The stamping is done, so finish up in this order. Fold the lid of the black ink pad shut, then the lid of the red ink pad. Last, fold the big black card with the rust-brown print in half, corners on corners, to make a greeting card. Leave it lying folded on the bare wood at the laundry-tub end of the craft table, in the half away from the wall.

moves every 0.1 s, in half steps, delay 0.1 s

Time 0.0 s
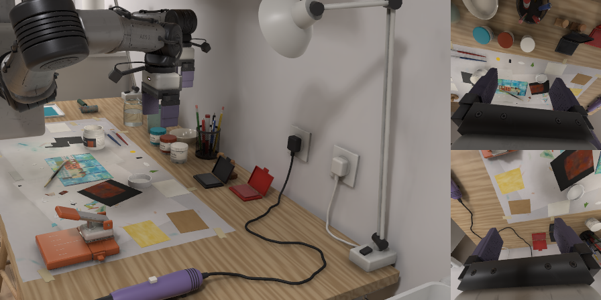C520 R466583517500600500449500586094e431528444 L469584616500600500551500414094e409549670

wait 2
R500502500e502496499 L500502500e501498502
Re504492500 Le501494502
Re508486497 Le500490504
Re509484499 Le500488504
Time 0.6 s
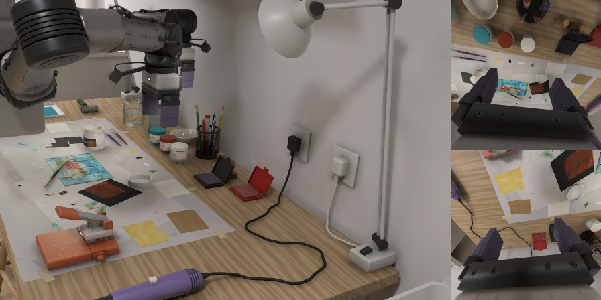C520 R466584517500600500449500586094e432528444 L469584616500600500551500414094e409549670

Re511480498 Le500484504
Re512478500 Le502484503
Re513474499 Le500482504
Re513476499 Le500482504
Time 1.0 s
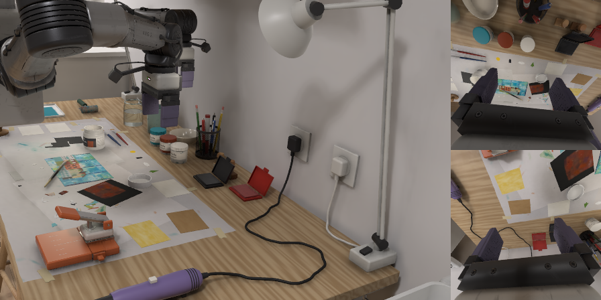C520 R466584517500600500449500586094e435522443 L469584616500600500551500414094e409545671

Re513476499 Le500480504
Re514478500 Le501482502
Re513478501 Le501482502
Re510482501 Le501484502
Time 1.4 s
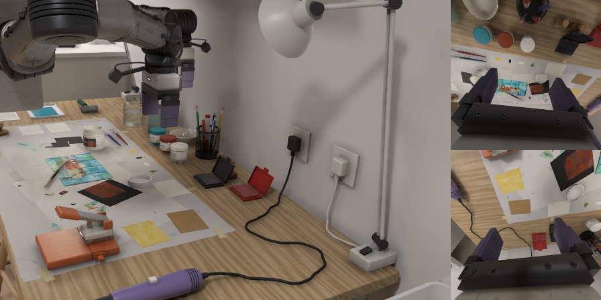C520 R466584517500600500449500586094e437518443 L469584616500600500551500414094e409541672

R500498500e510484501 L500498500e501486502
Re507488500 Le501490502
Re504492500 Le500492500
hold
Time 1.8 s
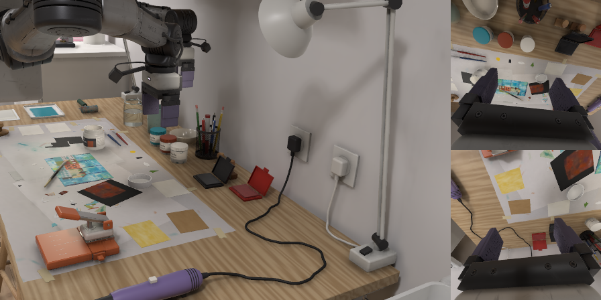C520 R466584517500600500449500586094e439515443 L469584616500600500551500414094e410538672

hold
hold
R499498503 L499498503 B500499500
R497498507 L497498507 B500497500
R493500511 L493498511 B500493500
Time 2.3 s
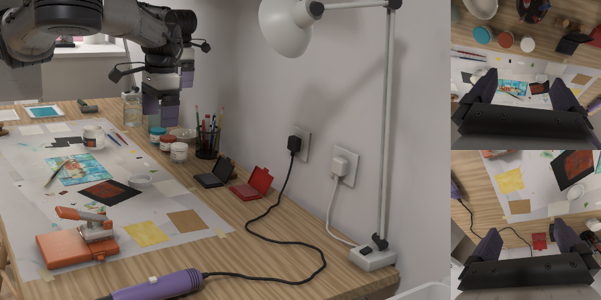C520 R466584517500600500449500586094e440515443 L469584616500600500551500414094e409538672

R489500516 L490500518 B500490500
R487500520 L487500520 B500487500
R488500522 L486500523 B500487500
R488500522 L488500522 B500487500
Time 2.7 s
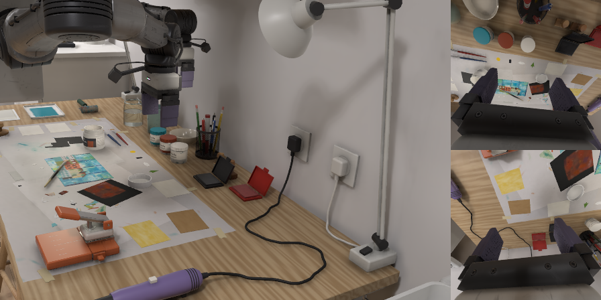C520 R466584517500600500449500586094e446518441 L469584616500600500551500414094e409538672

R488498522 L488500519 B500488500
R490500518 L491500515 B500490500
R495500510 L495500510 B500494500
L497500507
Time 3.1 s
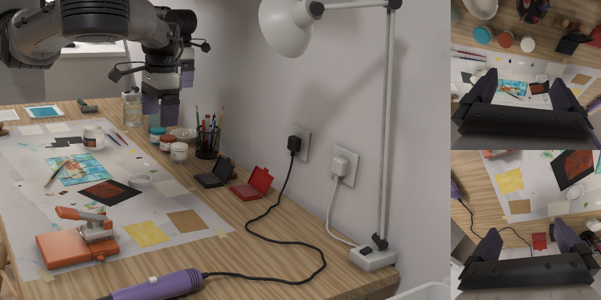C520 R466583517500600500449500586094e451516440 L469584616500600500551500414094e409538671

hold
hold
hold
hold
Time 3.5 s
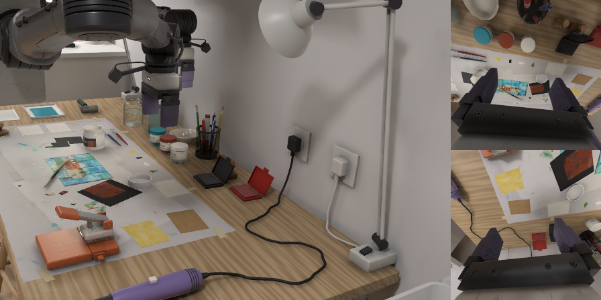C520 R466584518500600500449500586094e451516440 L469584616500600500551500414094e409539672

hold
R502502499
R505504497503500501500
R510506496
